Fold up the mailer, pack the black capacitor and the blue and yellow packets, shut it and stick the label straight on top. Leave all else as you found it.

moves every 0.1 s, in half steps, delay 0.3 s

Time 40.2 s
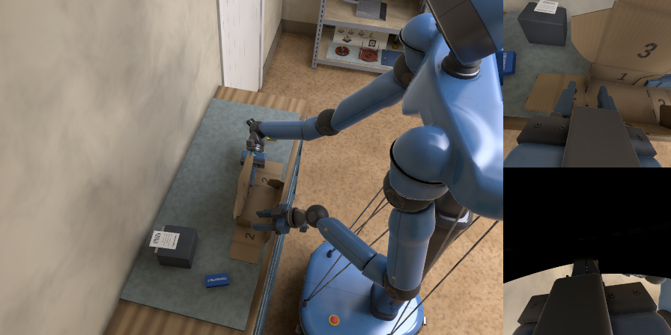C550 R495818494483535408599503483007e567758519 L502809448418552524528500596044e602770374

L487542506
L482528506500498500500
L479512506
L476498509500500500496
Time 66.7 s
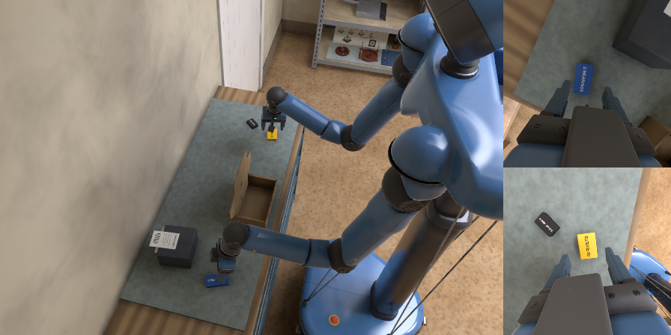C550 R520811565500597524600500498067e588768512 L470810401475597497487500599062e562770395

hold
hold
R497520500 L500520500
R496538501500502500500 L499538498502500499500
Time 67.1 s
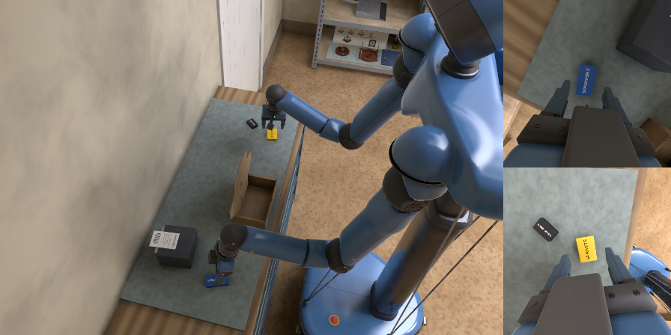C550 R521810565501597524600500497067e588768512 L470810400476597496487500599062e562770396

R497546502 L496546498
R498546504500500500489 L496546498500500500491
R498540504 L497540500
R500528503501500502473 L497528500500500500475
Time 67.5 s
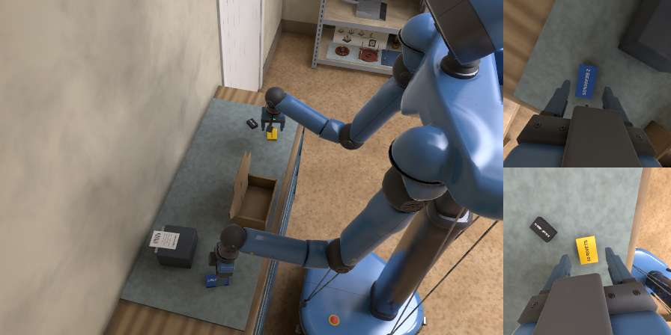C550 R520816566501597524600500496067e588768512 L470816400476597497487500599062e563770395

R501516502 L499514498
L502506499
R500500500
hold
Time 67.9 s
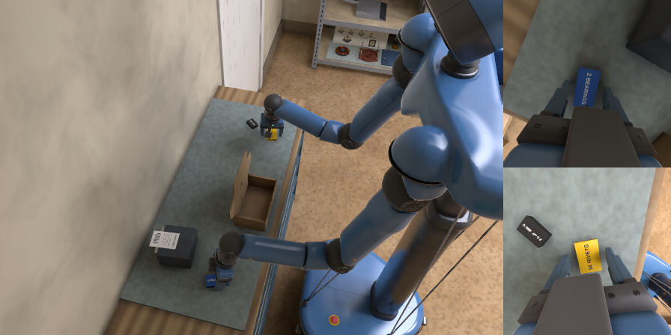C550 R520824566501597525600500497059e588768512 L469824400477597497487500599051e563770395

hold
L500500500
R500496500 L500498500
R500488500 L500490500
R500474500 L500474500
